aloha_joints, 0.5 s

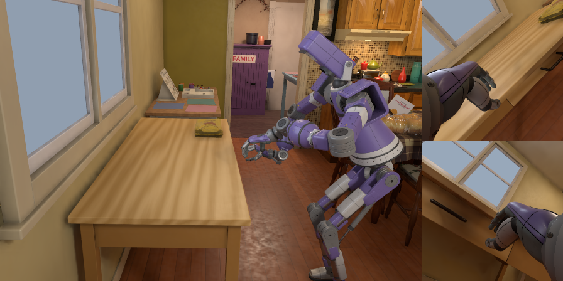R joints 62 54 -100 82 -78 -78 152, 499 -301 716, 87 1 -49, 49 0 87, 25, tips 15 27 124, 21 67 126, 4 66 125, -13 67 121. L joints 87 58 -73 123 28 -56 58, 534 139 883, 25 -8 -97, -92 29 -26, 30, tips 15 -24 124, 21 -70 125, 4 -70 125, -13 -70 122. Torso joints 388. Base. Camera 766 1702 1450, -2 -95 -30, -100 2 2
[1.515, 1.015, -1.272, 2.148, 0.487, -0.970, 1.018, 0.32, 0.015, -0.024, 0.124, 0.021, -0.070, 0.125, 0.004, -0.070, 0.125, -0.013, -0.070, 0.122, 1.074, 0.938, -1.741, 1.433, -1.356, -1.356, 2.651, 0.26, 0.015, 0.027, 0.124, 0.021, 0.067, 0.126, 0.004, 0.066, 0.125, -0.013, 0.067, 0.121, 0.388, 0.000, 0.000, 0.000]

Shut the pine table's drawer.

[1.517, 1.015, -1.271, 2.150, 0.488, -0.972, 1.018, 0.32, 0.015, -0.025, 0.124, 0.021, -0.070, 0.125, 0.004, -0.070, 0.125, -0.013, -0.071, 0.122, 1.124, 1.242, -1.795, 1.829, -1.357, -1.189, 2.559, 0.41, 0.015, 0.017, 0.124, 0.021, 0.077, 0.126, 0.004, 0.077, 0.125, -0.013, 0.077, 0.121, 0.388, 0.000, 0.000, 0.000]
